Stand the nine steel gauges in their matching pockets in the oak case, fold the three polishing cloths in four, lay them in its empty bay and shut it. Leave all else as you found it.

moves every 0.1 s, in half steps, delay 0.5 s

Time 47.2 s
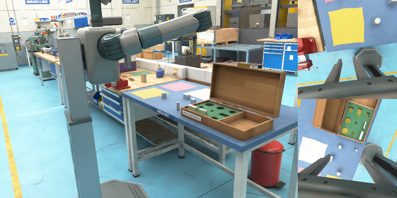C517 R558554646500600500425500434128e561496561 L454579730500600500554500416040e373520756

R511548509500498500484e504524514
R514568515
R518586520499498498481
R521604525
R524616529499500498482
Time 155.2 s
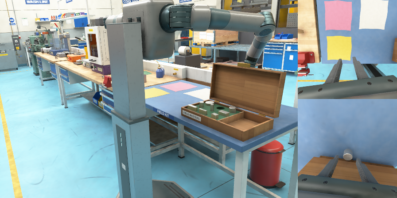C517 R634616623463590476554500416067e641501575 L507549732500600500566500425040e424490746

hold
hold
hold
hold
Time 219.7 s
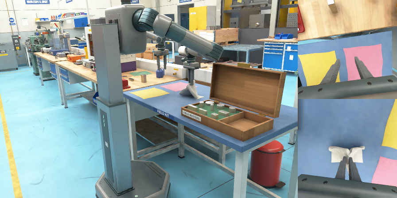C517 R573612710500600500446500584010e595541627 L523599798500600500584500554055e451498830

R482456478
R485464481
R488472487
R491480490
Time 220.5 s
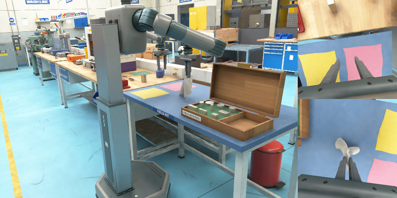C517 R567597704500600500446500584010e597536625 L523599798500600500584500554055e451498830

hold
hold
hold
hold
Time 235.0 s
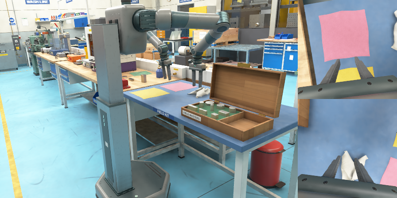C517 R584620702499600500441500581053e605505635 L533616775512599508554500416055e476504822

R498528499
hold
hold
hold
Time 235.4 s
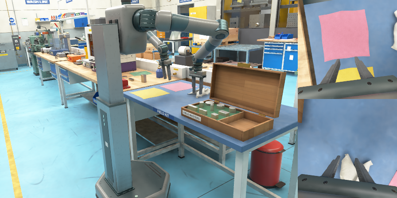C517 R584633700499600500438499578056e604513635 L533616775512599508554500416055e476504822

hold
hold
R498500499
hold
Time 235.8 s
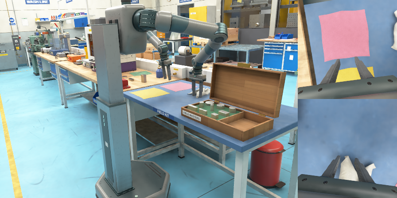C517 R584636700499600500438499578056e603516636 L533616775512599508554500416055e476504822

R499502498
R499502498
R499504498
R498504499500500500491
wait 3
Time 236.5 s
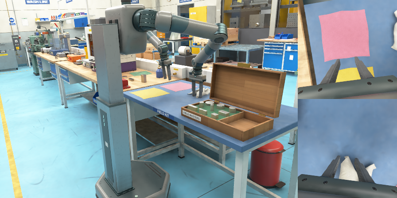C517 R584637700499600500438499578056e603517636 L533616775512599508554500416055e476504822

R499500498499500498490
hold
R499500498500500500491
R498500499500500500500
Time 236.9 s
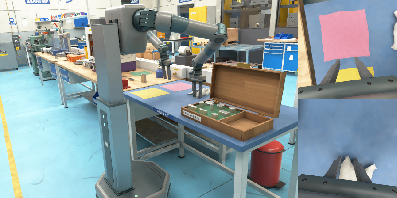C517 R584637700499600500438499578047e603517636 L533616775512599508554500416055e476504822

R498502499
hold
R498502499500500500490
hold
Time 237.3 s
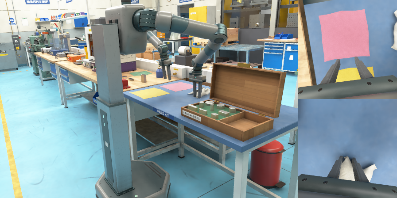C517 R584638700500600500438500578027e603517636 L533616775512599508554500416055e476504822

hold
hold
R498502499500500500491
hold
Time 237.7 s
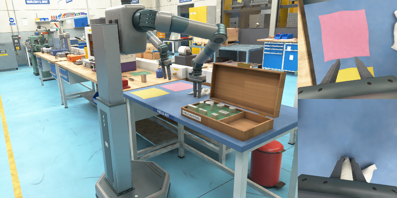C517 R584638700500600500438500578018e603517636 L533616775512599508554500416055e476504822

R499500498500500500494
R499500498500500500494
R499502498500500500495
R499502498500500500495
hold
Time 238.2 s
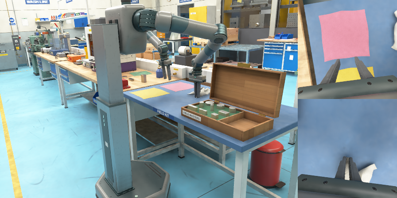C517 R584638700500600500438500578012e603517636 L533616775512599508554500416055e476504822

hold
R499498496 L502498493500502500500
R499496496 L507498488500504500500
R500492494 L512500476501506502500
R502484493 L519500464501510502500
R504478491 L527500449499512504500
R505474488 L534500437499516504500
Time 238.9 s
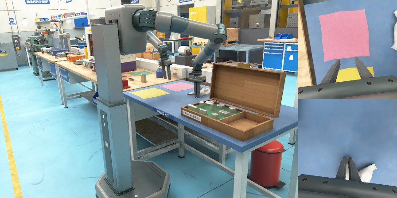C517 R584638700500600500438500578009e603517636 L533616775512599508554500416055e476504822

R508472485500498500500 L542502426498520507500
R514474482500496500500 L546504419498522507500
R519478478500494500500 L550504416498522507500e587506445
R522486475500492500500 L551502413498522507500e586506441
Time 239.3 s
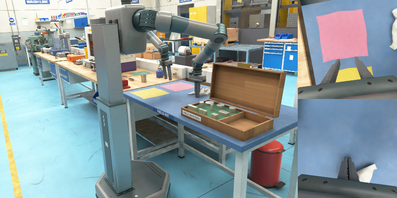C517 R585636700500600500438500578003e603516635 L536616770512599507550500413055e481504820

R526490472500490500500 L551502413498524507500e584504437
R526494472500490500500 L551502413498524507500e581506434
R527496472500490500500 L551502413496524507500e578508431
R526496472500490500500 L549502414496524507500
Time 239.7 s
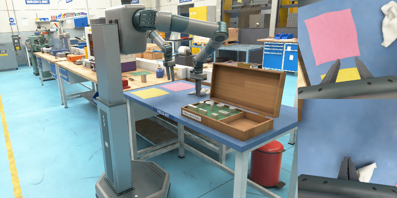C517 R586633698500600500437500578003e604513632 L542617761509599505542501409055e493506813

R524496475500490500500 L548502416496522507500
R522496475500490500500e500502471 L543502422497520505500
R519496478500492500500e499510473 L538502434497518505500
R516496483500492500500e498514476 L530500444499516502500
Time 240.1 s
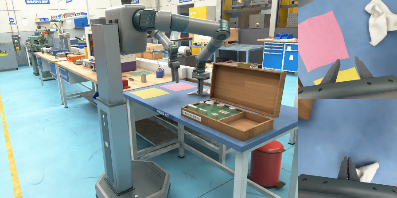C517 R590631694500600500433500575003e605511628 L550618747505600503530501405055e506506803

R511498487e498512484 L522500459499512502500
R508496492 L513500472
R503498495499498498500 L506500484
L502500493500502500500
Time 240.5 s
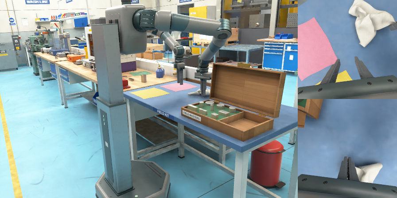C517 R594631690500600500429500571003e605511623 L558618735502600501519500402055e515508793

hold
hold
hold
hold
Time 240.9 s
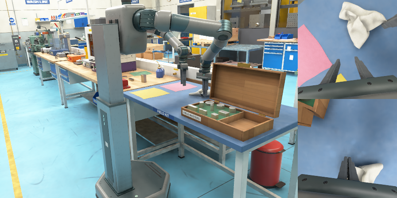C517 R597631688499600500427499569003e605512620 L562618728500600500513500401055e519509788

hold
R497496503 L495498504
hold
hold
hold
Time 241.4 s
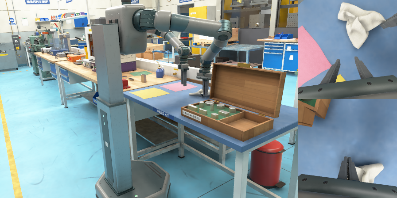C517 R597631687500600500427500569003e605512620 L562619728500600500512500401055e520509788

hold
L499500498499500498500
L503502495501500496500
L508506492500502492500
R496498501 L515510486501502487500
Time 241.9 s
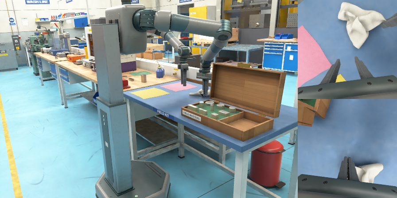C517 R597631688500600500427500569003e605512621 L562619728500600500512500401055e519509788

L521512478501502481500
L527516472502502477503
L535518468503504472500
L538522465502504470500
L541522460502506470500
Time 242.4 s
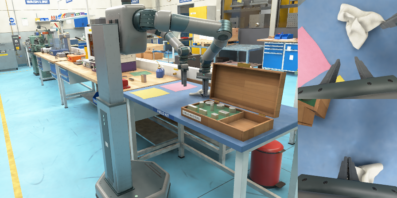C517 R597631688500600500427500569003e605512621 L563620727503600500511500401055e520510788

L541524460502504468500
L536532465503504472500
L527544472502504477500
L518548481502502483500
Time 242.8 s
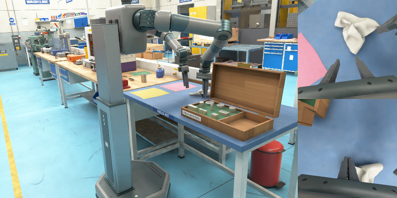C517 R597631688500600500427500569003e605512621 L569623722516599501510500400058e521513785

L508548490
L501538498
L498528501
L498516501
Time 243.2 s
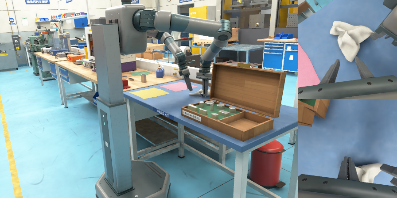C517 R597631688500600500427500569003e605512621 L575627717530595502507500400058e522520781

hold
hold
hold
hold
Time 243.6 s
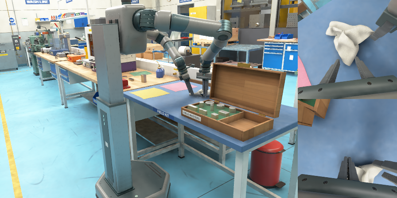C517 R597631688500600500427500569003e605512621 L576634715534594502507500400058e521526779

hold
hold
L498500501
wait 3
L496498501500500500492
hold
hold
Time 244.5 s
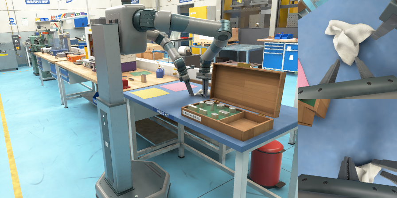C517 R597631688500600500427500569003e605512621 L576636715534594502507500400058e521527778

L498498501
hold
hold
L498498501500500500490
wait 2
L498500501
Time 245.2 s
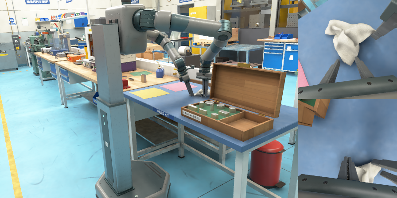C517 R597631688500600500427500569003e605512621 L576636715534594502507500400050e521527778

hold
L498502501
hold
L498502501
hold
